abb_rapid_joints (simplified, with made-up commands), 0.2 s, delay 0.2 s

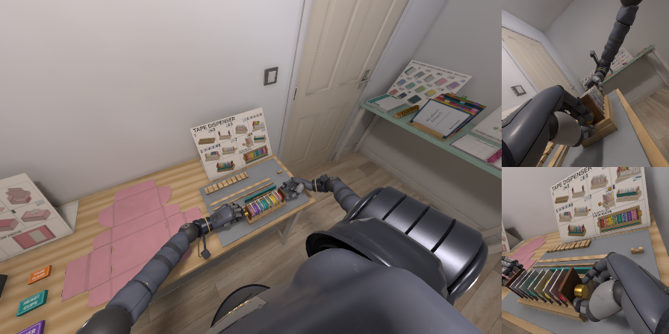R joints -10 38 15 58 117 -70 -39, 384 -426 67, 7 86 -50, 100 -8 1, 16, tips 16 25 124, 15 69 126, 7 44 69, -10 41 61, -22 40 55. L joints 33 3 -73 50 -37 45 61, 403 -189 62, -6 -71 -70, 6 70 -71, 5, tips 15 -36 125, 21 -57 125, 4 -56 125, -13 -58 122, -28 -59 109. Torso joints 850. Base. Head -34 49. Camera 115 -43 759, 55 -37 -75, -57 -83 0
T_ROB_R: MoveAbsJ [-10.2,37.6,15.5,58.4,116.6,-70.0,-38.7], v10, fine, tool0;
T_ROB_R: g_MoveTo 15.9;
T_ROB_R: Set_thumb [15.6,25.3,124.1];
T_ROB_R: Set_index [15.2,69.0,125.6];
T_ROB_R: Set_middle [6.8,43.5,69.4];
T_ROB_R: Set_ring [-10.1,41.2,60.8];
T_ROB_R: Set_little [-21.8,39.9,55.3];
T_ROB_L: MoveAbsJ [33.2,3.0,-72.7,50.1,-37.4,45.4,60.7], v10, fine, tool0;
T_ROB_L: g_MoveTo 4.9;
T_ROB_L: Set_thumb [15.1,-36.5,124.6];
T_ROB_L: Set_index [21.0,-56.7,125.4];
T_ROB_L: Set_middle [4.0,-56.1,125.4];
T_ROB_L: Set_ring [-12.5,-57.6,121.9];
T_ROB_L: Set_little [-27.9,-59.1,109.5];
Set_torso [850.4];
Set_base [0.0,0.0,0.0];
Set_head [-34.4,48.6];

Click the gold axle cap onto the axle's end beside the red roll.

T_ROB_R: MoveAbsJ [-12.1,38.5,17.8,56.3,117.8,-72.9,-40.9], v100, fine, tool0;
T_ROB_R: g_MoveTo 16.1;
T_ROB_R: Set_thumb [15.9,25.5,124.2];
T_ROB_R: Set_index [15.3,69.6,125.5];
T_ROB_R: Set_middle [5.8,43.4,73.4];
T_ROB_R: Set_ring [-10.1,41.1,63.7];
T_ROB_R: Set_little [-20.8,38.8,58.3];
T_ROB_L: MoveAbsJ [33.2,2.9,-72.8,50.1,-37.4,45.3,60.8], v10, fine, tool0;
T_ROB_L: g_MoveTo 7.4;
T_ROB_L: Set_thumb [15.2,-36.5,124.6];
T_ROB_L: Set_index [21.0,-56.9,125.2];
T_ROB_L: Set_middle [4.0,-62.0,127.4];
T_ROB_L: Set_ring [-12.5,-58.3,121.7];
T_ROB_L: Set_little [-27.8,-59.1,109.5];
Set_base [0.0,-0.1,0.0];
Set_head [-34.3,48.6];
